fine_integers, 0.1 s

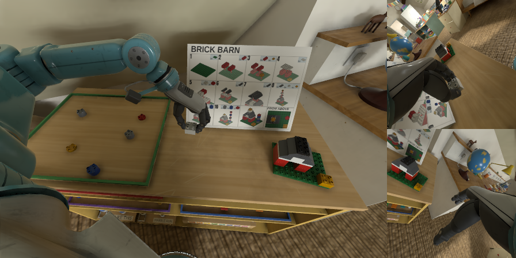R 455 -354 199, 0 0 -100, 100 0 0, 96, tips 15 -12 123, 21 106 124, 4 106 125. L 473 203 132, -1 0 -100, -40 92 1, 25, tips 15 -27 124, 23 -67 126, 7 -67 125. Base. Head 32 49. Camera 229 41 458, 56 35 -76, 53 -85 0
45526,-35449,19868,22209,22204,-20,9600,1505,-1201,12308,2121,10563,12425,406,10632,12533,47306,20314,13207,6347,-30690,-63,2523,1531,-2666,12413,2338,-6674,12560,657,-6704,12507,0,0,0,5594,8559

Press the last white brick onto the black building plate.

45532,-35460,19864,22212,22214,0,9600,1500,-1198,12309,2123,10560,12426,403,10630,12534,49789,14301,13707,5967,-30881,16,1028,1912,-5951,11066,2101,-4754,11936,565,-5100,11881,4,0,0,5590,8559
